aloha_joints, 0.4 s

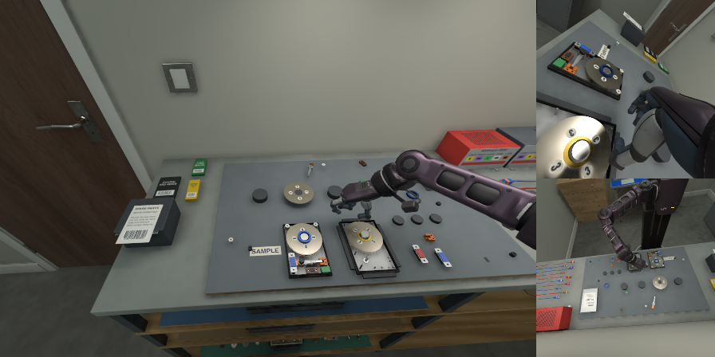R joints 80 63 -91 89 117 -58 -56, 486 -239 895, -5 1 -100, 32 95 -1, 27, tips 13 12 91, 13 66 91, 5 37 59, -8 34 52, -18 33 47. Torso joints 642. Base. Camera 134 -7 1369, 73 -3 -68, -5 -100 0
[1.396, 1.098, -1.594, 1.556, 2.044, -1.008, -0.974, 0.34, 0.013, 0.012, 0.091, 0.013, 0.066, 0.091, 0.005, 0.037, 0.059, -0.008, 0.034, 0.052, -0.018, 0.033, 0.047, 0.642, 0.000, 0.000, 0.000]

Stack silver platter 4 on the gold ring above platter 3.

[1.441, 0.844, -1.641, 1.373, 1.961, -0.886, -0.767, 0.33, 0.013, 0.012, 0.091, 0.013, 0.066, 0.091, 0.005, 0.036, 0.062, -0.008, 0.034, 0.055, -0.018, 0.033, 0.049, 0.643, 0.000, 0.000, 0.000]
